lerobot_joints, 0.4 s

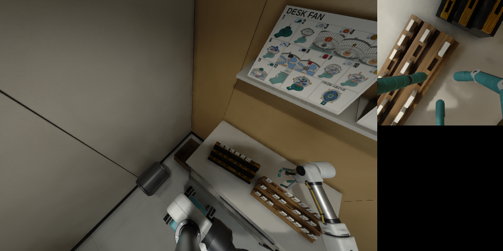R joints 78 56 -75 102 84 -96 41, 584 -327 203, 0 1 -100, 100 7 0, 49, tips 0 -31 199, 27 16 200, -27 16 199. Torso joints 433. Base. Camera 36 38 1127, 41 38 -83, 67 -74 -1
{"j1.pos": 78.4, "j2.pos": 55.8, "j3.pos": -74.8, "j4.pos": 101.9, "j5.pos": 84.5, "j6.pos": -96.3, "j7.pos": 40.7, "grip.pos": 28, "thumb_x.pos": 0.0, "thumb_y.pos": -31.0, "thumb_z.pos": 199.2, "index_x.pos": 27.3, "index_y.pos": 15.7, "index_z.pos": 199.6, "middle_x.pos": -26.6, "middle_y.pos": 15.5, "middle_z.pos": 199.4, "t1.pos": 433.5, "forward.pos": 0.0, "left.pos": 0.0, "turn_left.pos": 0.0}

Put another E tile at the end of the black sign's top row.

{"j1.pos": 77.8, "j2.pos": 64.7, "j3.pos": -74.5, "j4.pos": 95.5, "j5.pos": 85.0, "j6.pos": -94.4, "j7.pos": 28.2, "grip.pos": 29, "thumb_x.pos": 0.0, "thumb_y.pos": -31.8, "thumb_z.pos": 200.0, "index_x.pos": 26.8, "index_y.pos": 15.2, "index_z.pos": 198.8, "middle_x.pos": -26.8, "middle_y.pos": 15.5, "middle_z.pos": 199.2, "t1.pos": 434.1, "forward.pos": 0.0, "left.pos": -0.1, "turn_left.pos": 0.0}
